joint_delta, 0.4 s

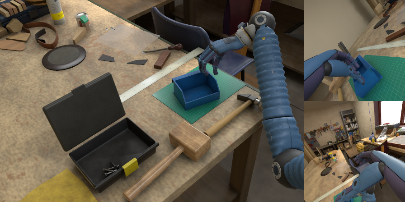R joints 70 26 -39 138 23 -116 121, 614 -52 481, 62 59 -52, 71 -71 3, 116, tips 15 -27 139, 23 111 142, 6 111 142, -11 112 137. L joints 38 -10 -32 92 -58 -116 63, 754 29 94, 16 34 -93, -43 -82 -37, 35, tips 15 -17 144, 23 -66 142, 6 -66 142, -11 -67 137. Torso joints 288. Camera 143 737 799, 61 -42 -67, -64 -76 -9

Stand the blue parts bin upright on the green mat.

Ri500500500m500500500r500500500 L505487544564453500404507t500505500i500495500m500495500r500495500
